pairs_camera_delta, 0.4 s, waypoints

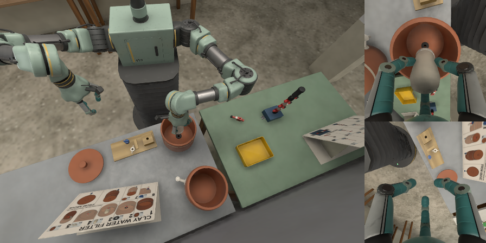R -351 -66 655, 2 38 92, -62 73 -29, 44, tips 0 -30 147, 26 15 147, -26 15 147. L -19 18 850, -2 38 93, -62 -73 29, 45, tips 0 30 146, 26 -15 146, -27 -16 146. Base. Camera 1008, 3 -39 -92

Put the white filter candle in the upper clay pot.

R: position x=+0 y=+0 z=+0 grip=+1 thumb thumb_x=+0 thumb_y=+0 thumb_z=+0 index index_x=+0 index_y=+0 index_z=+0 middle middle_x=+0 middle_y=+0 middle_z=+0 | L: position x=-1 y=+30 z=+74 rotation rx=-0.1 ry=+0.0 rz=+0.0 grip=-15 thumb thumb_x=+0 thumb_y=-24 thumb_z=-10 index index_x=-28 index_y=+17 index_z=-16 middle middle_x=+28 middle_y=+17 middle_z=-14 | base forward=+0 left=+0 turn_left=+0.0
